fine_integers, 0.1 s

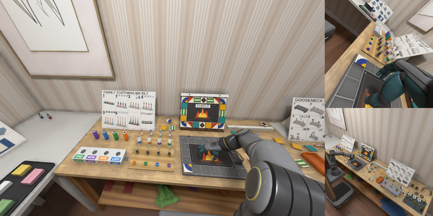R 379 -48 82, 1 2 -100, 37 93 2, 53, tips 13 6 105, 18 72 106, 3 72 105. Base. Camera 28 164 615, 83 6 -55, 7 -100 0
37911,-4827,8181,5968,30825,375,5298,1270,641,10460,1775,7204,10566,326,7194,10528,0,0,0

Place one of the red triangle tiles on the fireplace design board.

39819,-9887,8193,9153,30010,368,5315,1291,658,10461,1769,7260,10564,330,7215,10531,-4,0,2
